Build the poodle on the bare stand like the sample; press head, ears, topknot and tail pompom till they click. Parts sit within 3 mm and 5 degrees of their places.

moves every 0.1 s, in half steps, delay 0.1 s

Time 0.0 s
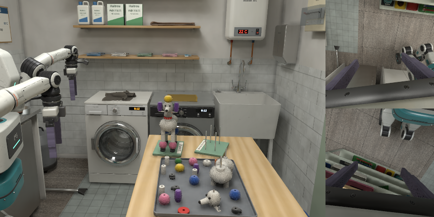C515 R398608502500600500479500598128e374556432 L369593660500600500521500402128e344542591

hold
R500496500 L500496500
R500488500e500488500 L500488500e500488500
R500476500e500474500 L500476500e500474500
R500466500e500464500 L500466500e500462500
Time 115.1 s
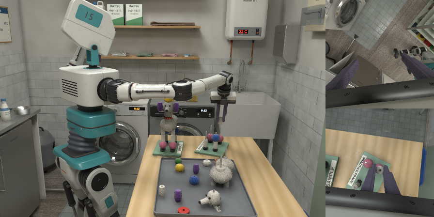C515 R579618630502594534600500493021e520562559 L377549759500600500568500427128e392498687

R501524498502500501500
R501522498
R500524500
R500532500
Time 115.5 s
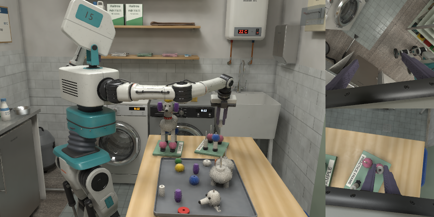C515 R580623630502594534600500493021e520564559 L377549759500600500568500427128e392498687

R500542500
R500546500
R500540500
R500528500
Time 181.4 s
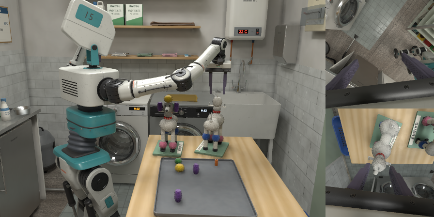C515 R572578625507597525402502521044e520554560 L378549759500600500568500427128e392498687

R467534398517494499500
R463548398513494500500
R460560401508494500500
R459568403504494501500
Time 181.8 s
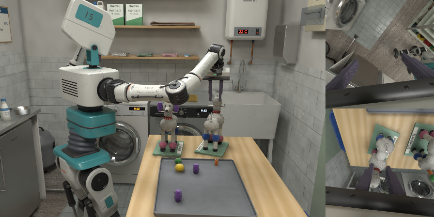C515 R564586603508593536401502517036e509563533 L378549759500600500568500427128e392498687

R460576408495494503500
R459580410488494505500
R457580409480494504500
R454580406474496504500
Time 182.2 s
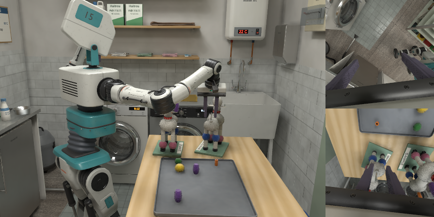C515 R555603583505595532401501513036e494564517 L377549759500600500568500427128e392498687

R453578403465496506500e458502466
R454576400460496506500
R454574400455496505500
R454574400450496505500
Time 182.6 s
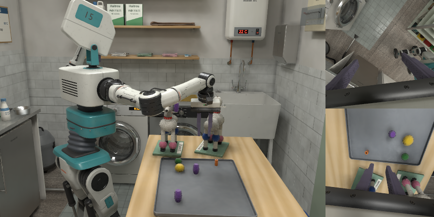C515 R545620561501600506400501510036e485564511 L377549759500600500568500427128e392498687

R462570415452498506500
R471564432459498504500
R482552457468498503500
R490538478479498502500
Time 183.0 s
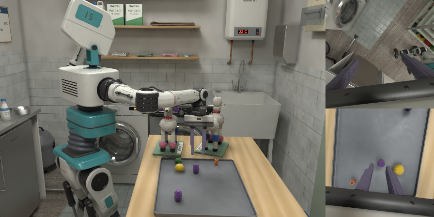C515 R537635544499596473400501507036e485561511 L378549759500600500568500427128e392498687

R496520492489500501500
hold
hold
R502514501
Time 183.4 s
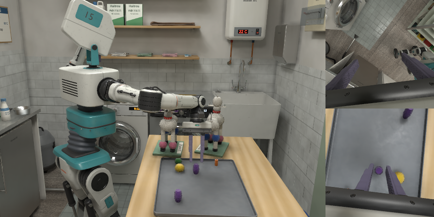C515 R537639542498594466400501507036e487562512 L377549759500600500568500427128e392498687

R501530503499498502500
R499542502
R500544500
R500534500
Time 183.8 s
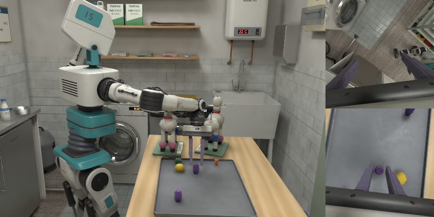C515 R537646542497594465400500506036e489562513 L378549759500600500568500427128e392498687

R500524500
R500512500
hold
hold
